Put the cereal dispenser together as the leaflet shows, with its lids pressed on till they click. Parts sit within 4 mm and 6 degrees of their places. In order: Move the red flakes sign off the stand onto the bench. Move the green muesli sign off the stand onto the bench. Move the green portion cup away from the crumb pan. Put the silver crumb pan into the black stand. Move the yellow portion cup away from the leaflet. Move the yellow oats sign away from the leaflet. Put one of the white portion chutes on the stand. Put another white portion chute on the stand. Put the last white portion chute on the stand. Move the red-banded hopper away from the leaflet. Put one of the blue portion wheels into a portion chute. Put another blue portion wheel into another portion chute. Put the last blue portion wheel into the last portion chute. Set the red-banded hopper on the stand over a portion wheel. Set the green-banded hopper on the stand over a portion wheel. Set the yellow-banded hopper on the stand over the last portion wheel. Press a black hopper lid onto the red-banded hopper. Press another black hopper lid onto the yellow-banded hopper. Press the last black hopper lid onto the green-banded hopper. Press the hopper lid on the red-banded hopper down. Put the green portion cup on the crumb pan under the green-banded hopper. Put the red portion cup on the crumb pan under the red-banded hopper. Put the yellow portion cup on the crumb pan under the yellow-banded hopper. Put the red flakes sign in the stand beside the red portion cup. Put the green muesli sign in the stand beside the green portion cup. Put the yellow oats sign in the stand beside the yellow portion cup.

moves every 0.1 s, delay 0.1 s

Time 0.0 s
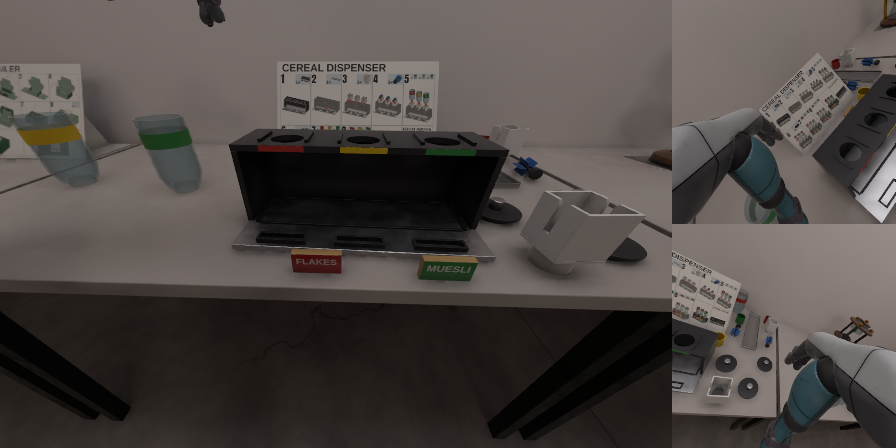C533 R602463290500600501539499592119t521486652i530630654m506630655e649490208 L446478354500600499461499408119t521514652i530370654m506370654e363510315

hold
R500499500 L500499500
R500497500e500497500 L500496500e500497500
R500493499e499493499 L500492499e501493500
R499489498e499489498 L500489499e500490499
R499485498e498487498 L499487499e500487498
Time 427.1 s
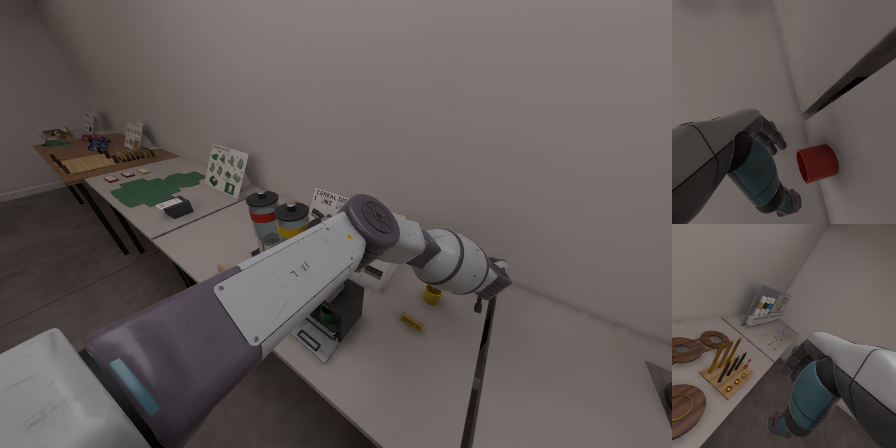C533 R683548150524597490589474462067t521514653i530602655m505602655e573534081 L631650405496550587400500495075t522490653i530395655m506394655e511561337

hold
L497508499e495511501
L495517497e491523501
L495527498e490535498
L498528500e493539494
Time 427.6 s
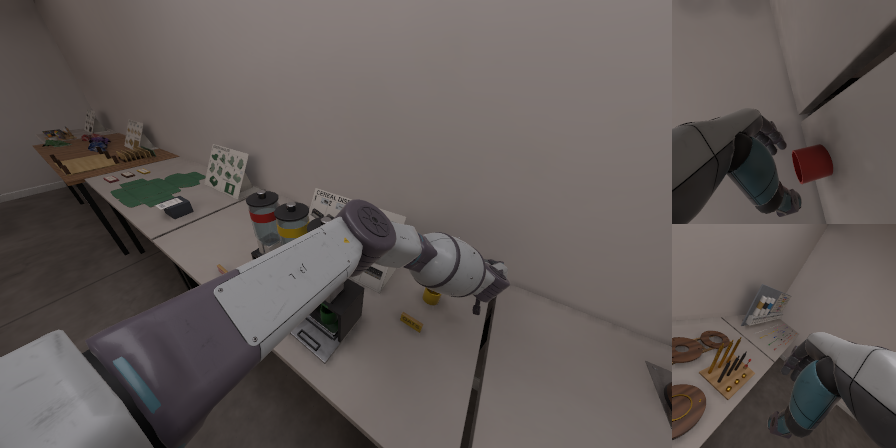C533 R683548150524597490589474462067t521514653i530602655m505602655e573534081 L630653405496550587400500495075t522490653i530395655m506394655e509565338

L499525500e495536492
L500517500e496527493
L500509500e497516495
hold
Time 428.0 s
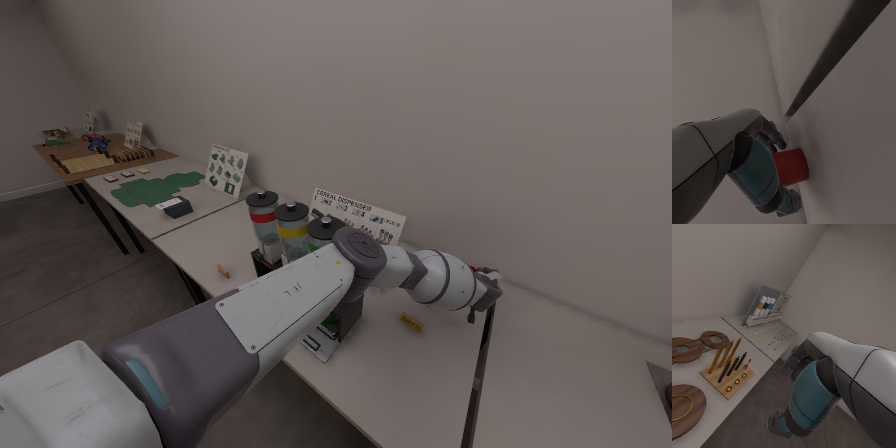C533 R683548150524597490589474462067t521514653i530602655m505602655e573534081 L629663405495550587400500495075t522490653i530395655m506394655e507580334

L500500500500500500500
hold
L500500500
Lt500499500i500502500m500502500
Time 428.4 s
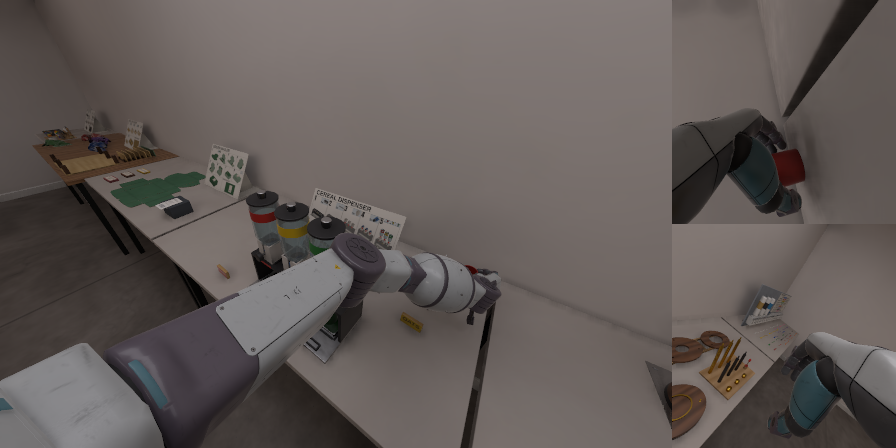C533 R683548150524597490589474462067t521514653i530602655m505602655e573534081 L629664404495550586400500495075t522490653i530395655m506394655e507581334

Lt500495500i500505500m500505500
Lm500505500
Li500505500m500505500
Lt500496500i500505500m500505500
Lt500496500i500505500m500505500
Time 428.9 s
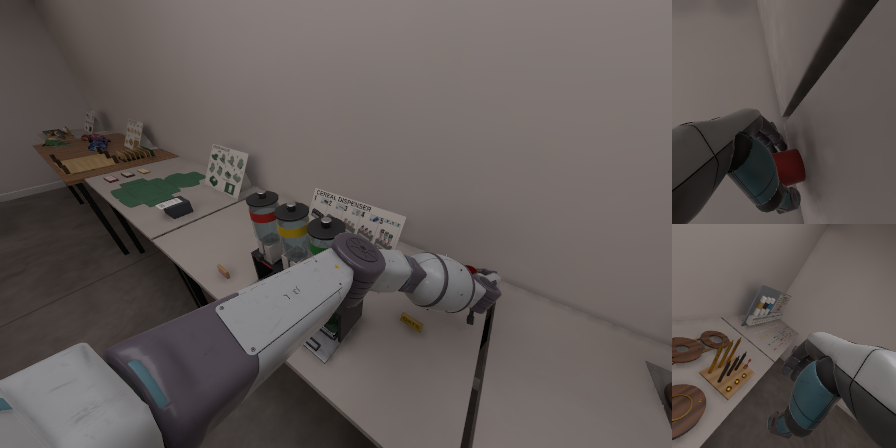C533 R683548150524597490589474462067t521514653i530602655m505602655e573534081 L629664405495550587400500495066t522485653i530400655m506399655e507581334

Li500505500m500505500
Lt500496500i500505500m500505500
Lt500496500i500505500m500505500
Lt500496500i500505500m500505500
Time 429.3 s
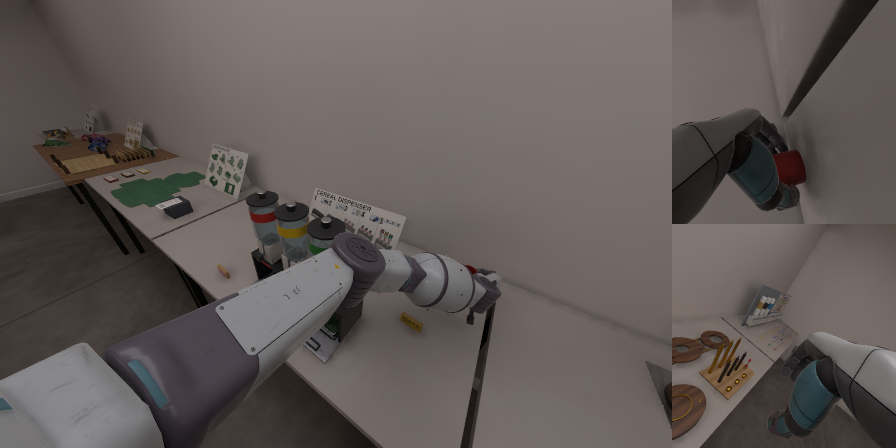C533 R683548150524597490589474462067t521514653i530602655m505602655e573534081 L629664405495550587400500495056t522481653i530406655m506405655e507581334

Lt500501500i500501500m500505500
Lt500497500i500502500m500501500
Lt500490499i500505499m500501499
Lt501484498i500508499m500502499
Li500509498m500504498
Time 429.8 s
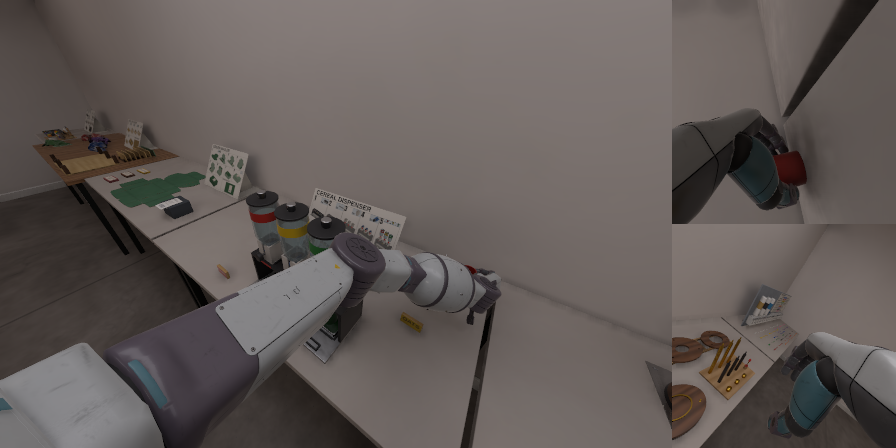C533 R683548150524597490589474462067t521514653i530602655m505602655e573534081 L629664405495550587400500495051t522480654i530409655m506408655e507581334

Lt501484497i500511498m500507498
Lt501485498
Lm500506499
hold
hold
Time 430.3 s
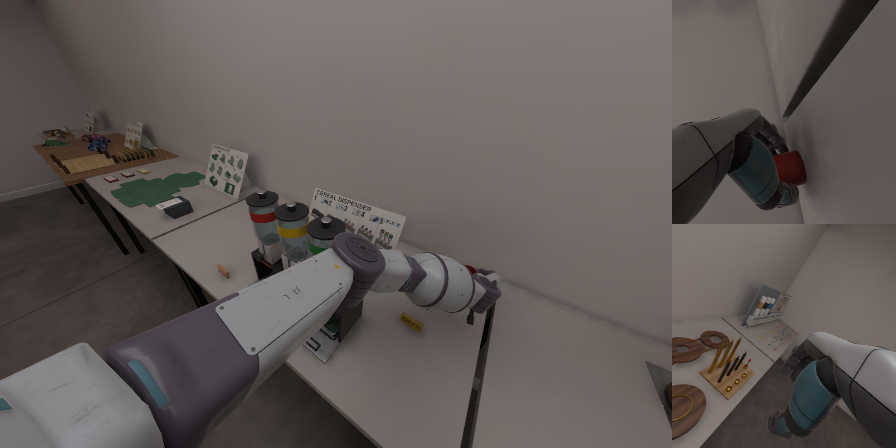C533 R683548150524597490589474462067t521514653i530602655m505602655e573534081 L629664405495550586400500495050t522479653i530409655m506409654e507581334

Le504492501
Le509483501
Le512480499
Le513479498
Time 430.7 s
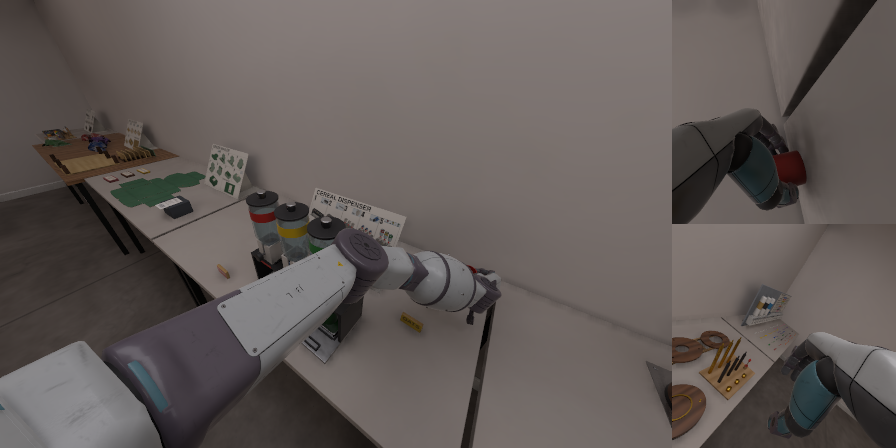C533 R683548150524597490589474462067t521514653i530602655m505602655e573534081 L629663405496550587400500495050t522479653i530409655m505409655e510575334

Le513480497
Le514481496
Le515481495
Le515482494
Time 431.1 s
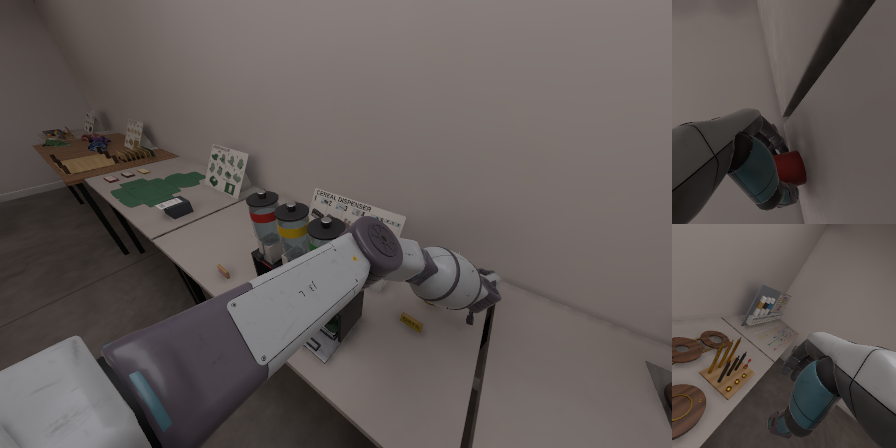C533 R683548150524597490589474462067t521514653i530602655m505602655e573534081 L629664405496550587400500495050t522479653i530409655m505409655e514569333

hold
hold
hold
hold
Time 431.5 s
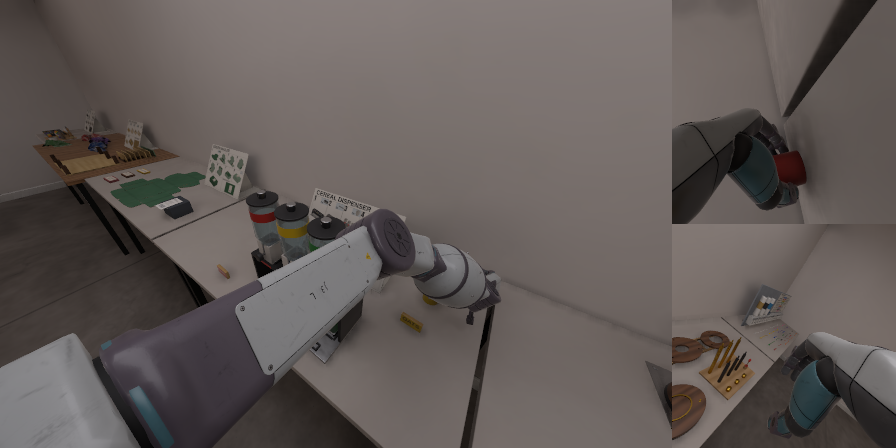C533 R683548150524597490589474462067t521514653i530602655m505602655e573534081 L629664405495550587400500495050t522479653i530409655m505409655e518565332

L500487499e494493506
L500473499e484488514
L497458500498500500500e474482521
L493451499495499500500e467481525
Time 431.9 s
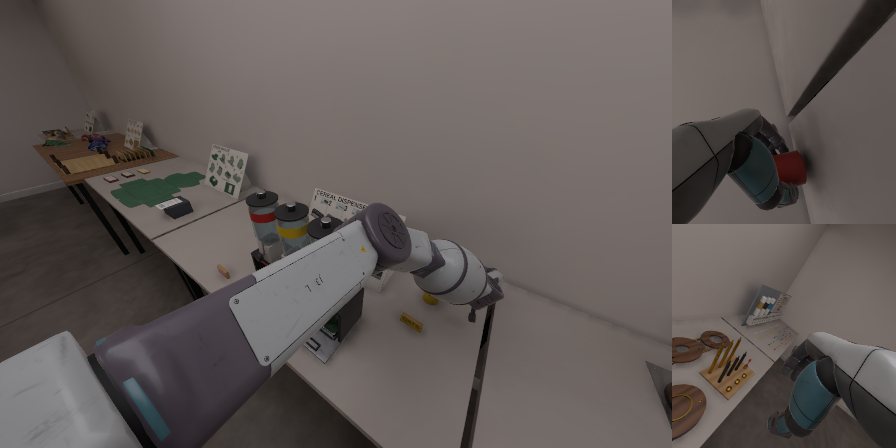C533 R683548150524597490589474462067t521514653i530602655m505602655e573534081 L629656404495550586400500495050t522479653i530409655m505409655e512560337

L491441500493499500500e463479525
L489443499492499500500e465476522
L489440500491499500500
L489442499490500500500
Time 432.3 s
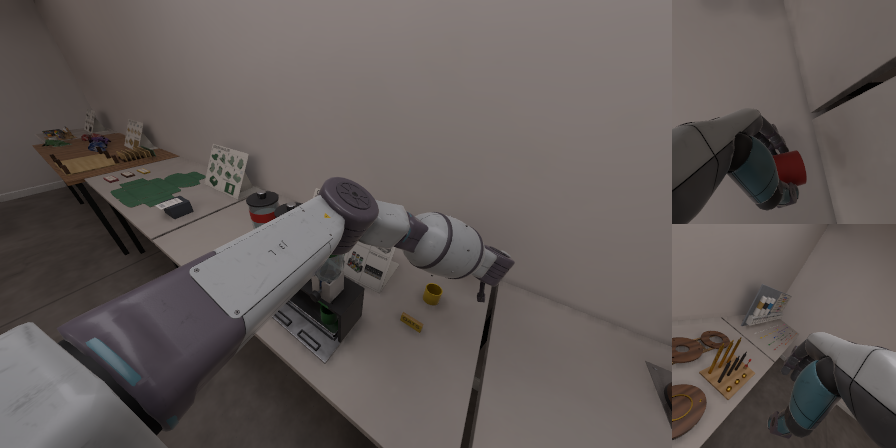C533 R683548150524597490589474462067t521514653i530602655m505602655e574534081 L626636404494557582400500493050t522479653i530409655m505409655e501553344

L489440499490500499500e477454510
L488442499489500499500e478454507
L487441499489501498500e477456506
L486442499489501498500e475460505
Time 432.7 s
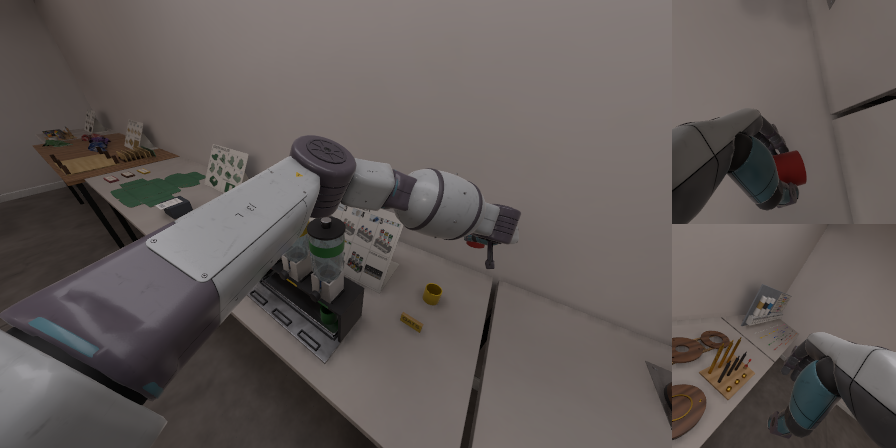C533 R683548150524597490589474462067t521514653i530602655m505602655e573534081 L621612403495568573400500494050t522479653i530409655m505409655e491535349

L487442499488502497500e475462503
L487442499488502497500
L487440500488503496500
L486443499488504496500
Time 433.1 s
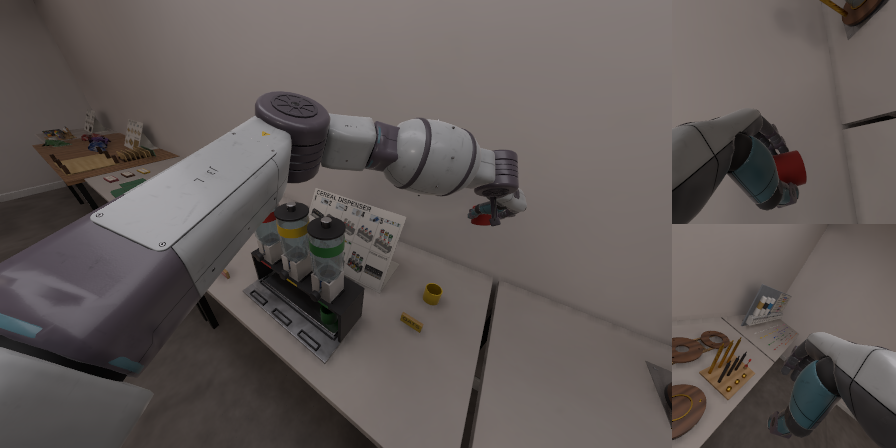C533 R683548150524597490589474462067t521514653i530602655m505602655e573534081 L616588402500579562400503496050t522479653i530409655m505409655e480519351

L486442500489504495500e476482502
L486442500489505494500e476486502
L485442500489505493500e475493503
L483444499489506493500e476499504
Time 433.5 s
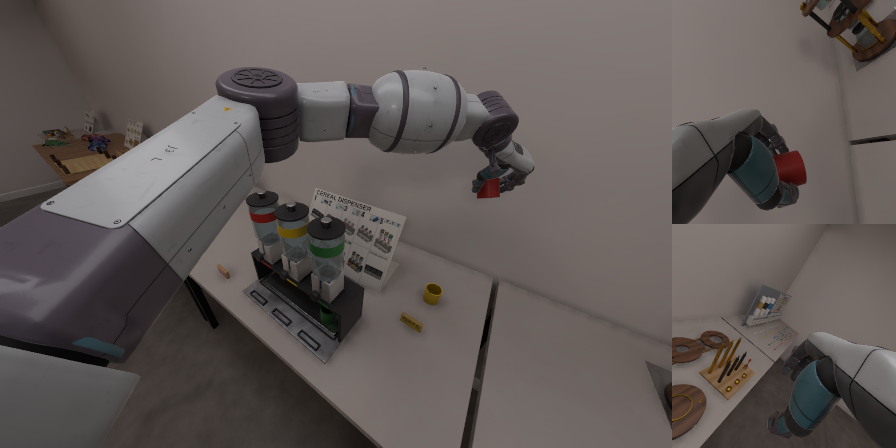C533 R683548150524597490589474463067t521514653i530602655m505602655e573534081 L610561401511588547401511502050t522479653i530409655m505409655e467511352

L480445498490507492500e474500504
L474449498490507492500e471502504
L466454496490507491500e465505505
L458462494491507491500e456511505
